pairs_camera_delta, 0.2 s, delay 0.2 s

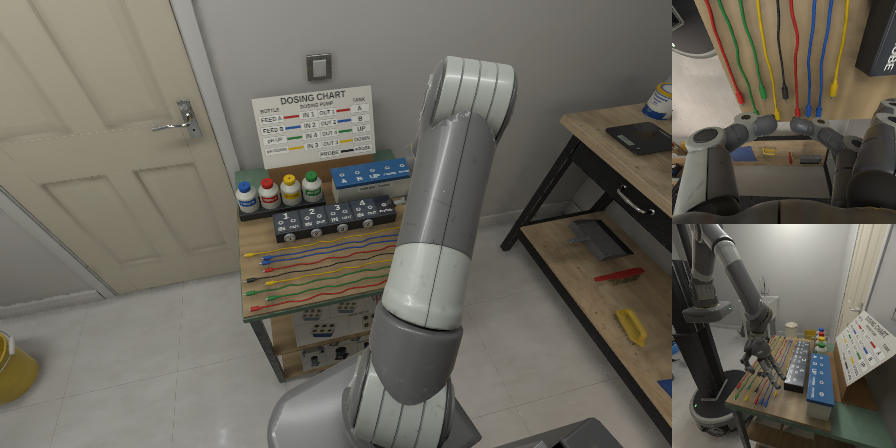R 266 14 1016, 18 65 74, -7 -74 67, 15, tips 0 -21 158, 30 122 159, 0 18 160, -30 122 159. Base. Head -28 50. Camera 1665, 0 -64 -77

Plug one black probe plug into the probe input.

position x=+8 y=+14 z=+17 rotation rx=+2.2 ry=+5.4 rz=+7.5 grip=+1 thumb thumb_x=+0 thumb_y=+0 thumb_z=+0 index index_x=+0 index_y=+4 index_z=-3 middle middle_x=+0 middle_y=+0 middle_z=+0 ring ring_x=+0 ring_y=+4 ring_z=-3
